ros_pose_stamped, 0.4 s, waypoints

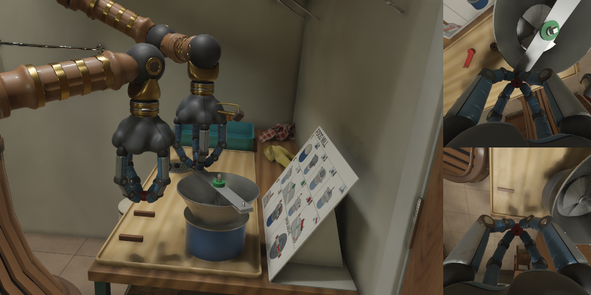R 646 -183 971, 0 0 -100, 89 -46 0, 22, tips 0 -20 178, 20 -1 178, 0 21 177, -21 0 177. L 717 4 991, 0 0 -100, 43 -90 0, 22, tips 0 19 179, 21 0 178, 0 -22 179, -21 0 179. Base. Camera 957 -901 1337, -19 93 -31, 97 22 6
right_pose: {position: {x: 0.6456, y: -0.1832, z: 0.9707}, orientation: {x: -0.854, y: -0.520, z: -0.001, w: 0.000}}
right_gripper: {position: 0.0218}
right_thumb: {thumb_x: 0.0000, thumb_y: -0.0204, thumb_z: 0.1776}
right_index: {index_x: 0.0198, index_y: -0.0005, index_z: 0.1777}
right_middle: {middle_x: -0.0002, middle_y: 0.0209, middle_z: 0.1773}
right_ring: {ring_x: -0.0215, ring_y: -0.0004, ring_z: 0.1775}
left_pose: {position: {x: 0.7167, y: 0.0044, z: 0.9910}, orientation: {x: -0.976, y: -0.219, z: 0.001, w: 0.000}}
left_gripper: {position: 0.0217}
left_thumb: {thumb_x: 0.0000, thumb_y: 0.0193, thumb_z: 0.1787}
left_index: {index_x: 0.0207, index_y: -0.0001, index_z: 0.1779}
left_middle: {middle_x: -0.0001, middle_y: -0.0220, middle_z: 0.1790}
left_ring: {ring_x: -0.0214, ring_y: 0.0002, ring_z: 0.1786}
base: {forward: 0.0000, left: 0.0000, turn_left: 0.000}

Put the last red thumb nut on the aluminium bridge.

right_pose: {position: {x: 0.7194, y: -0.1850, z: 1.0346}, orientation: {x: -0.854, y: -0.520, z: 0.001, w: 0.001}}
right_gripper: {position: 0.0072}
right_thumb: {thumb_x: 0.0000, thumb_y: -0.0123, thumb_z: 0.1731}
right_index: {index_x: 0.0053, index_y: -0.0001, index_z: 0.1699}
right_middle: {middle_x: -0.0001, middle_y: 0.0070, middle_z: 0.1702}
right_ring: {ring_x: -0.0069, ring_y: -0.0003, ring_z: 0.1698}
left_pose: {position: {x: 0.7168, y: 0.0045, z: 0.9905}, orientation: {x: -0.976, y: -0.219, z: 0.000, w: 0.000}}
left_gripper: {position: 0.0069}
left_thumb: {thumb_x: 0.0010, thumb_y: 0.0104, thumb_z: 0.1737}
left_index: {index_x: 0.0127, index_y: -0.0001, index_z: 0.1739}
left_middle: {middle_x: -0.0011, middle_y: -0.0070, middle_z: 0.1710}
left_ring: {ring_x: -0.0104, ring_y: 0.0002, ring_z: 0.1736}
base: {forward: 0.0002, left: 0.0000, turn_left: 0.000}
